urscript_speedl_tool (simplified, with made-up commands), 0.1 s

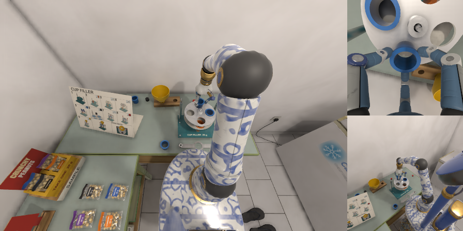R 168 550 489, 0 100 0, -98 0 19, 51, tips 0 -33 146, 29 16 146, -30 17 146. Base. Camera 756, 0 82 57, 100 0 0

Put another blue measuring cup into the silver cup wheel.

speedl(in_tool([0.000, 0.000, 0.037, 0.00, 0.00, 0.00]), a=5)
rq_move(189)
set_thumb([0.000, 0.000, 0.000])
set_index([0.000, 0.000, 0.000])
set_middle([0.000, 0.000, 0.000])
set_base([0.000, 0.000, 0.00])
